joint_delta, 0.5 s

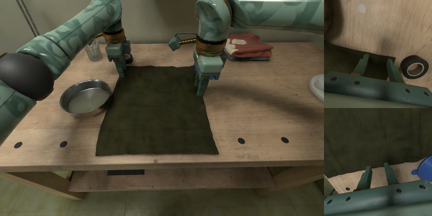R joints 122 27 -102 95 -109 104 -58, 536 -117 937, 0 -3 -100, 100 1 0, 33. L joints 98 9 -65 40 111 -125 -18, 687 158 894, 0 0 -100, 100 2 0, 47. Torso joints 206. Base. Head 0 50. Camera 203 0 1234, 64 0 -77, 0 -100 0

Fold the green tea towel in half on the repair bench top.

L526512503541561435570497 B500500500
